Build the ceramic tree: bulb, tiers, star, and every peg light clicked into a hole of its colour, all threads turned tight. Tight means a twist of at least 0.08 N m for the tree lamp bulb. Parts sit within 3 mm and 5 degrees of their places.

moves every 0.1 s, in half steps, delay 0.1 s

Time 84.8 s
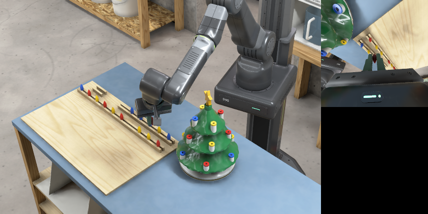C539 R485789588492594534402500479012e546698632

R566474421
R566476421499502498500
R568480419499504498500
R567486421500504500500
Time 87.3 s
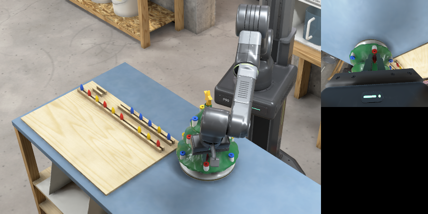C539 R524799554495594534401500486012e562709613

R499516502
R501514502
R501512504
R498514506
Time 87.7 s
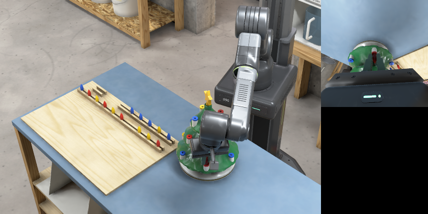C539 R524802554495594534401500486012e562710612

R500516506
R500512506
R500510506
hold
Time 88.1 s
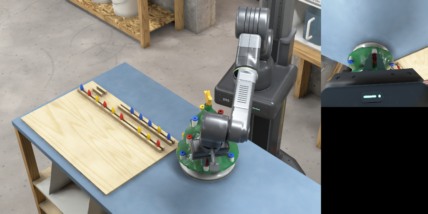C539 R524803554495594534401500486012e562710612

hold
R499504504
R499500502500500500514
R499498502
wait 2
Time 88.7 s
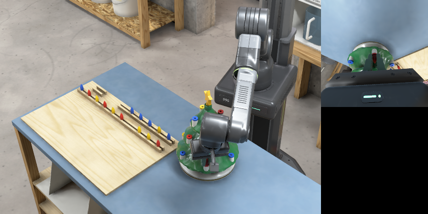C539 R524803554495594534401500486015e562711612

hold
hold
R499496502
R502486494
R502472486
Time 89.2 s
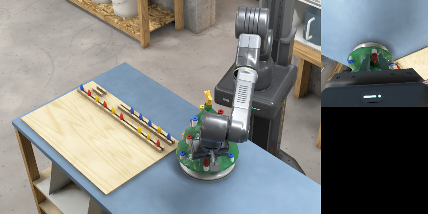C539 R524802554495594534401500486026e562711612

R493456481
R477444485500498500500
R453438506500492500500
R431442531500488500500
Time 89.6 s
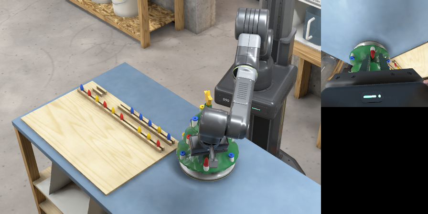C539 R521792550494594534401500484026e560711612

R423454553500488500500
R424472564500486500500
R428486573500484500500
R434496581500484500500
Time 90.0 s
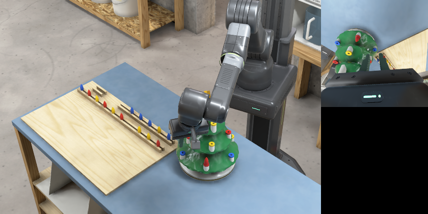C539 R504784562491594533403500474026e554704621

R441506585500484500500
R449518588500484500500
R463534587499484502500
R481550584499484502500
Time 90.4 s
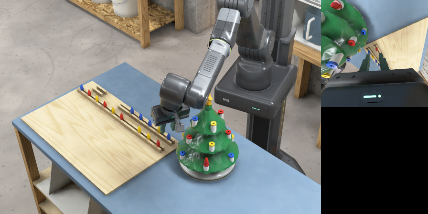C539 R491787581488594531407500462026e550696632

R505564572502488501500
R523572558502490501500
R530566542500494500500
R501500498500500500500
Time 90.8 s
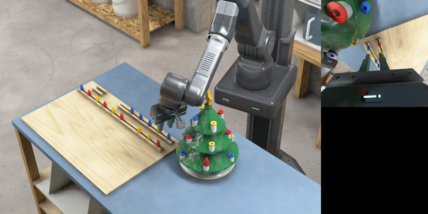C539 R492797594484594529411499455026e551693635

hold
R500500500
hold
hold
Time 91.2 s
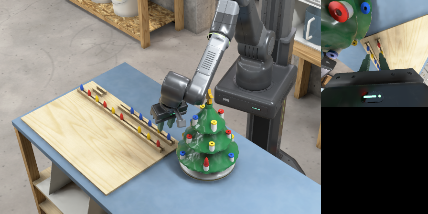C539 R491797593484594529411498455026e551693636

R502498501500500500500
R503492497
R504486493
R506482493
hold
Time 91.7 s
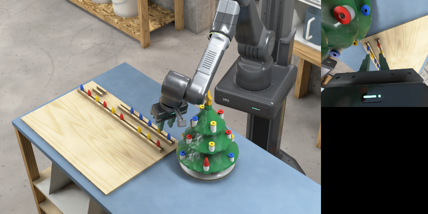C539 R492795591484594529411498455026e552693636

hold
hold
hold
R499482504501500498500
R496466507
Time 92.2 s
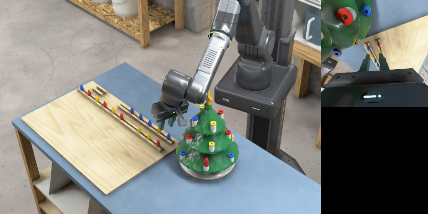C539 R492793591484594529411499455026e552692637

R489454518501500498500
R479450531502498499500
R465464552500494500500
R457488573500490500500
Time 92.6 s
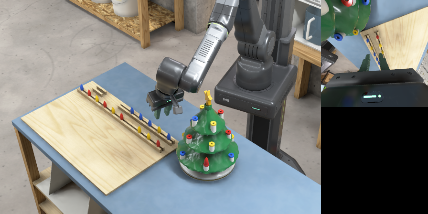C539 R487784598484594529412500453026e552688643

R454516583502488501500
R457542581501488502500
R460558576501490502500
R464566571502492501500
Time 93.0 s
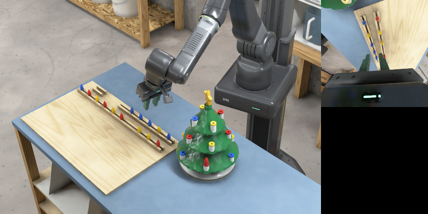C539 R477792616481594528416500445026e547687649

R470572562500492500500
R475570551
R485556533
R491538516
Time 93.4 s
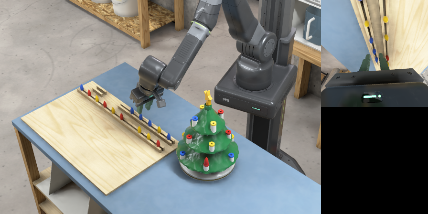C539 R471807626481594528418500442026e540690648

R498518508
R501504502500498500500
hold
hold
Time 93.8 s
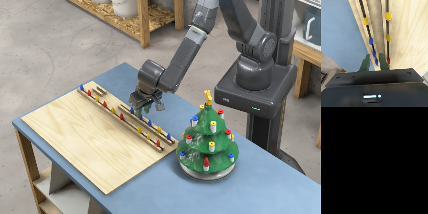C539 R470809627480594528419500442026e538691648

hold
hold
R504498501
hold
R504498501
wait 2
R499514504
R495528509
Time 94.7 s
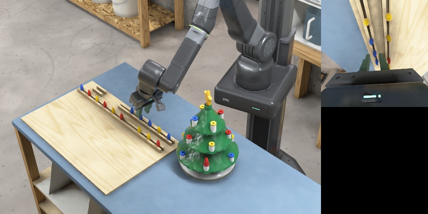C539 R471811627480594528419500442026e538692647

R495532511
R495528511499500502500
R498518508
hold
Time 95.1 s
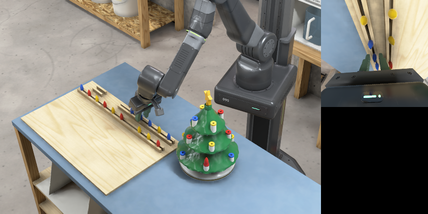C539 R469817629480594528419500442026e535694646

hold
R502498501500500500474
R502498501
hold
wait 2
